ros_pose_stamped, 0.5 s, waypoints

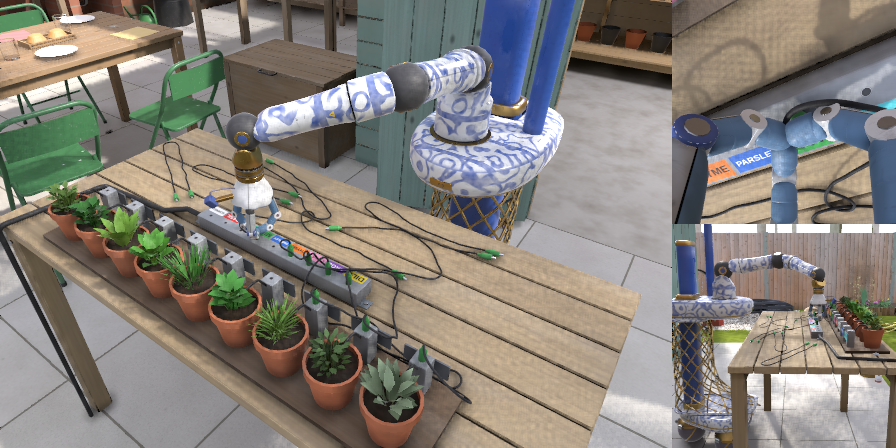R 618 -216 56, 2 1 -100, -81 -58 -2, 0, tips 0 -2 131, 9 4 129, -7 4 131. Base. Camera 1229 480 736, -64 -49 -58, -60 80 -1
pose: {position: {x: 0.6183, y: -0.2164, z: 0.0557}, orientation: {x: -0.889, y: 0.458, z: -0.006, w: 0.007}}
gripper: {position: 0.0000}
thumb: {thumb_x: 0.0000, thumb_y: -0.0022, thumb_z: 0.1308}
index: {index_x: 0.0091, index_y: 0.0043, index_z: 0.1288}
middle: {middle_x: -0.0070, middle_y: 0.0044, middle_z: 0.1307}
base: {forward: 0.0000, left: 0.0000, turn_left: 0.000}

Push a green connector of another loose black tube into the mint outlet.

pose: {position: {x: 0.6184, y: -0.2162, z: 0.0571}, orientation: {x: -0.889, y: 0.458, z: -0.004, w: 0.008}}
gripper: {position: 0.0353}
thumb: {thumb_x: 0.0000, thumb_y: -0.0280, thumb_z: 0.1326}
index: {index_x: 0.0225, index_y: 0.0141, index_z: 0.1328}
middle: {middle_x: -0.0222, middle_y: 0.0132, middle_z: 0.1323}
base: {forward: 0.0000, left: 0.0001, turn_left: 0.000}
